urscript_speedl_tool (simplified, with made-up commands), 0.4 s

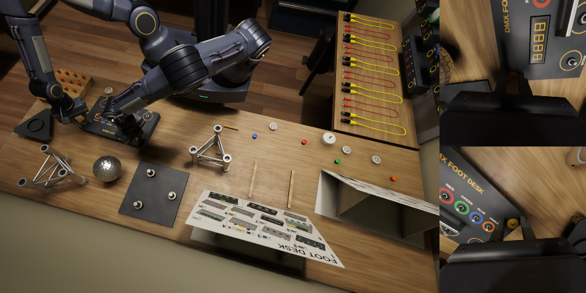R -564 806 458, 0 100 0, -86 0 -52, 34. L -317 806 379, 0 100 0, 45 0 89, 22. Base. Camera 858, 3 92 40, 100 -3 0

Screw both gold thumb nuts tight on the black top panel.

right: speedl(in_tool([0.000, 0.001, -0.001, 0.00, 0.02, -2.12]), a=5)
right: rq_move(177)
left: speedl(in_tool([0.000, 0.001, 0.000, 0.00, 0.01, 2.09]), a=5)
left: rq_move(254)
set_base([0.000, 0.000, 0.000])
